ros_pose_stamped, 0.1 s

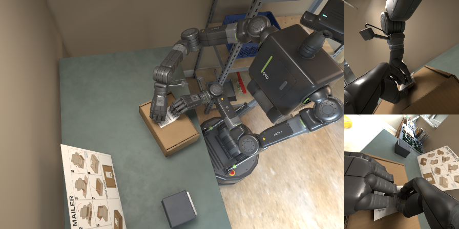R 515 -152 899, -1 -2 -100, 51 86 -2, 14, tips 15 32 124, 21 61 125, 4 61 125, -13 62 122, -28 64 109. L 448 -153 911, 73 -2 -68, -68 3 -73, 18, tips 15 -29 124, 21 -62 125, 4 -63 125, -12 -63 121, -28 -65 110. Base. Camera 802 310 1960, -28 -37 -88, -89 45 9
right_pose: {position: {x: 0.5151, y: -0.1518, z: 0.8994}, orientation: {x: -0.265, y: -0.964, z: 0.010, w: 0.003}}
right_gripper: {position: 0.0142}
right_thumb: {thumb_x: 0.0147, thumb_y: 0.0320, thumb_z: 0.1239}
right_index: {index_x: 0.0212, index_y: 0.0611, index_z: 0.1251}
right_middle: {middle_x: 0.0042, middle_y: 0.0611, middle_z: 0.1250}
right_ring: {ring_x: -0.0129, ring_y: 0.0620, ring_z: 0.1218}
right_little: {little_x: -0.0279, little_y: 0.0639, little_z: 0.1093}
left_pose: {position: {x: 0.4484, y: -0.1530, z: 0.9113}, orientation: {x: -0.636, y: 0.662, z: -0.284, w: 0.278}}
left_gripper: {position: 0.0182}
left_thumb: {thumb_x: 0.0152, thumb_y: -0.0292, thumb_z: 0.1242}
left_index: {index_x: 0.0209, index_y: -0.0622, index_z: 0.1251}
left_middle: {middle_x: 0.0044, middle_y: -0.0625, middle_z: 0.1252}
left_ring: {ring_x: -0.0123, ring_y: -0.0630, ring_z: 0.1213}
left_little: {little_x: -0.0275, little_y: -0.0648, little_z: 0.1095}
base: {forward: 0.0000, left: 0.0000, turn_left: 0.000}

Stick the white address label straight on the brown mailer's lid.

right_pose: {position: {x: 0.5137, y: -0.1535, z: 0.8931}, orientation: {x: -0.265, y: -0.964, z: 0.016, w: 0.007}}
right_gripper: {position: 0.0173}
right_thumb: {thumb_x: 0.0146, thumb_y: 0.0319, thumb_z: 0.1239}
right_index: {index_x: 0.0217, index_y: 0.0666, index_z: 0.1265}
right_middle: {middle_x: 0.0041, middle_y: 0.0616, middle_z: 0.1259}
left_pose: {position: {x: 0.4423, y: -0.1541, z: 0.9122}, orientation: {x: -0.636, y: 0.662, z: -0.284, w: 0.278}}
left_gripper: {position: 0.0169}
left_thumb: {thumb_x: 0.0151, thumb_y: -0.0301, thumb_z: 0.1245}
left_index: {index_x: 0.0209, index_y: -0.0615, index_z: 0.1252}
left_middle: {middle_x: 0.0045, middle_y: -0.0626, middle_z: 0.1252}
left_ring: {ring_x: -0.0123, ring_y: -0.0631, ring_z: 0.1213}
left_little: {little_x: -0.0275, little_y: -0.0649, little_z: 0.1095}
base: {forward: -0.0001, left: 0.0000, turn_left: 0.001}
